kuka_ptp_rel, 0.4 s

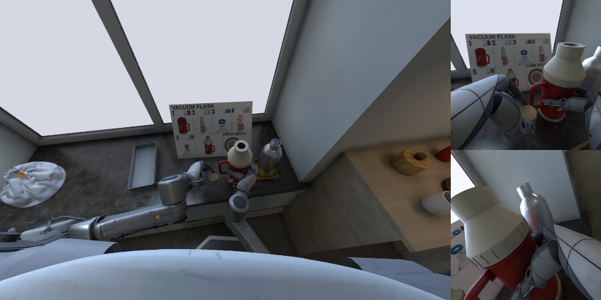R joints -11 0 -41 90 -76 -52 157, 515 -44 100, 81 39 -44, 43 -90 0, 102, tips 9 -11 133, 25 110 136, 6 104 135, -11 103 131. L joints 9 43 -64 128 -13 -59 105, 438 76 135, 10 -55 -83, -98 -18 0, 23, tips 14 -22 134, 16 -74 135, 7 -49 67, -11 -46 60. Torso joints 657. Base. Head 3 54. Camera 125 5 771, 59 3 -81, 5 -100 0

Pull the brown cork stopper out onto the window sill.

R: PTP_REL {A1 -0.02, A2 -0.02, A3 -0.01, A4 0.10, A5 0.03, A6 -0.03, A7 -0.11}
R: GRIP(84.8)
R: SET_index({index_x 0.6, index_y 1.1, index_z -1.1})
R: SET_ring({ring_x 1.0, ring_y 1.5, ring_z -0.1})
L: PTP_REL {A1 -2.72, A2 -2.13, A3 -0.46, A4 -8.85, A5 -4.95, A6 7.52, A7 2.57}
L: GRIP(8.0)
